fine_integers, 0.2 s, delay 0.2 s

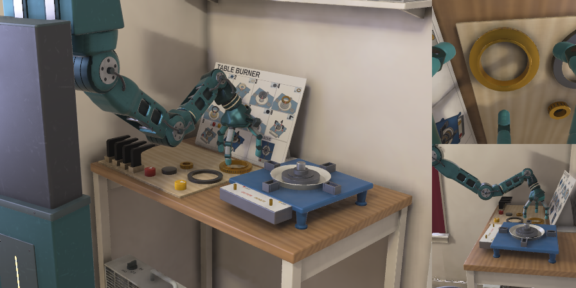R 650 -54 57, 0 0 -100, -66 75 0, 125, tips 0 -70 152, 61 35 153, -62 36 152. Base. Camera -923 -949 646, 81 50 -29, 52 -85 0
64952,-5366,5745,-11080,29395,38,12480,0,-7025,15211,6125,3536,15252,-6160,3557,15202,0,0,0

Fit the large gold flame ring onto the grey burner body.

64896,-5235,2991,-11197,29329,-97,12499,0,-7105,15213,6121,3523,15260,-6158,3487,15208,-9,0,-1
